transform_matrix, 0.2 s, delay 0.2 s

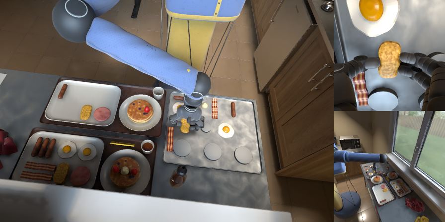R 646 -73 6, -1 1 -100, 9 100 1, 37, tips 0 -30 158, 15 29 160, -15 29 159. Base. Camera 1116 -227 938, -51 6 -86, -1 100 7
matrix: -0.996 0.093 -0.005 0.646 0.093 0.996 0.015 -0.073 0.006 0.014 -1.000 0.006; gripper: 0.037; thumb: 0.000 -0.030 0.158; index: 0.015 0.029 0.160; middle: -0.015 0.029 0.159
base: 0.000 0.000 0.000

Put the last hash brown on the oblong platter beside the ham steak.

matrix: -0.996 0.093 -0.004 0.647 0.093 0.996 0.015 -0.073 0.006 0.015 -1.000 0.028; gripper: 0.028; thumb: 0.000 -0.026 0.157; index: 0.015 0.025 0.159; middle: -0.015 0.025 0.159
